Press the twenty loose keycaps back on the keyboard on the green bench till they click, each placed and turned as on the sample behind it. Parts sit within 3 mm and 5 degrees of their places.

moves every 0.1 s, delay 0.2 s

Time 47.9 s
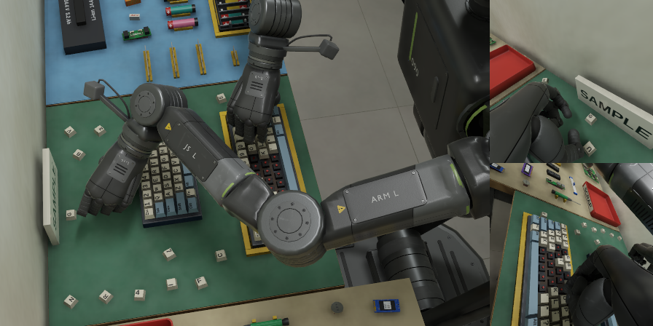C556 R501761444500600500465500406000t521544580i518548624m506544574r490541566l477539560e503701544 L424769416454588511522499598008t517470607i518436608m506456574r491460566l479461559e511728383

L495507497500492502500e498496520
hold
hold
hold
R501508500 L498506500
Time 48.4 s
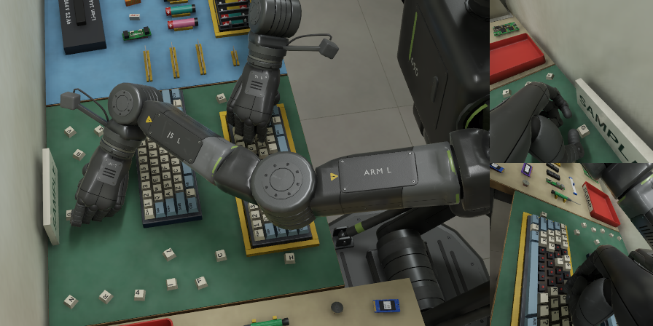C556 R501761444500600500465500406000t521544580i518548624m506544574r490541566l477539560e503701544 L420772414450587503507500600008t517470607i518436608m506456574r491460566l479461559e510727392

R502516500 L494512501
R502518500 L492516501
R501514499 L492514501
R501512499 L494511499
R502512499 L497507499t500497500i500503500
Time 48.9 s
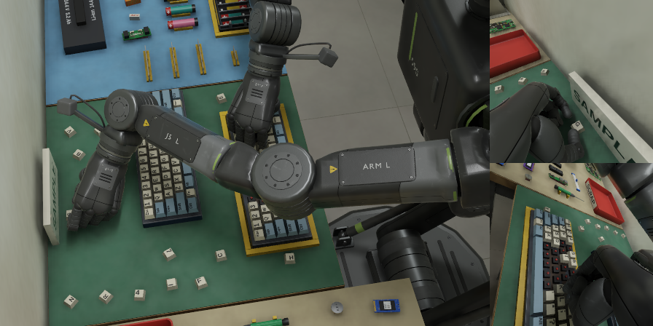C556 R501768444500600500465500406000t521544580i518548624m506544574r490541566l477539560e503706544 L417778415450587503507500600008t517470607i518436608m506456574r491460566l479461559e511728399

R502514500 L499503499t500495500i500505500
R503517501i499503501 L500502500500501500500
R503517502 Li500505500
R504515503i499505502 Lt500501499i500501499
R504508504i499506502 Lm500500499r499500499l500500499
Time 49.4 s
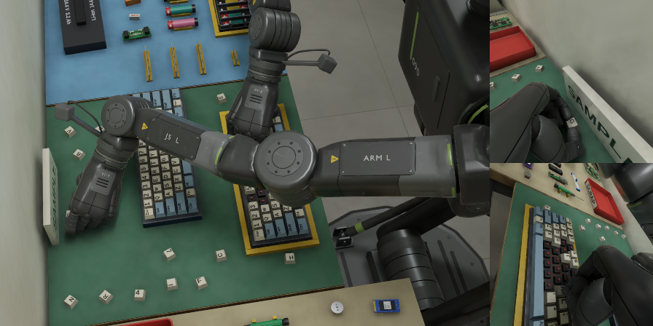C556 R501769443499600498465498406000t521544580i518542622m506544574r490541566l477539560e502708544 L416780415450587504508500600004t517467607i518439608m506456574r491460566l479461559e511728403

R504499504i498507503
R503491503i499507502 L500499499m500500498
R502483502i499506502e502487503 L501497499
R500479507i500502501e506484509 L501496499
R497481518i500498500e514486521 L502495499r500499499
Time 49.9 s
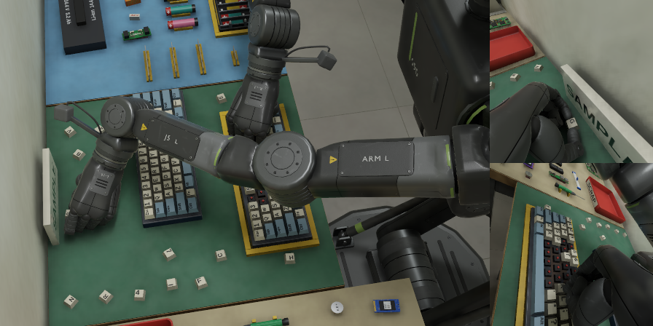C556 R501767445500600500465500406000t521544580i517550625m506544574r490541566l477539560e503705545 L416781415451587504508500600005t517468606i518439607m507456572r490460565l478461558e511728403

R493489539e530493541 L502494499
R490493554 L502492499
R491497549 L507490499
R494499531 L513489496
R497499513 L524491490
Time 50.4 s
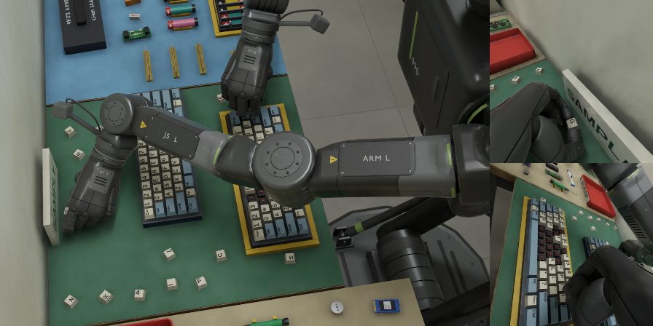C556 R498761464500600499464499407000t521544580i517546624m506544574r490541566l477539560e518702563 L417778415450587504508500600005t517468606i518439607m507456572r490459564l478461558e511727400

L534496486
L533501489e505510459
L520504495
L508507499
L502507501
